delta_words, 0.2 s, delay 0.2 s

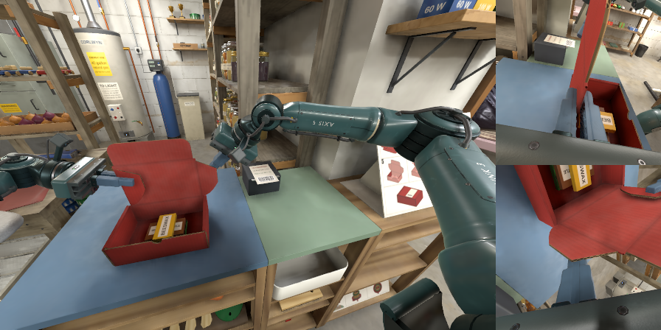R -94 237 393, -65 74 19, -76 -62 -19, 0. L -305 252 346, 95 26 19, 19 1 -98, 7. Base. Camera 406, 0 51 86, 100 0 0

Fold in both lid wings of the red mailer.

R left 14 down 4 near 43 tipaway 0 open 1 L down 1 near 6 tipaway 5 ccw 1 tipleft 1 close 5 B500500500
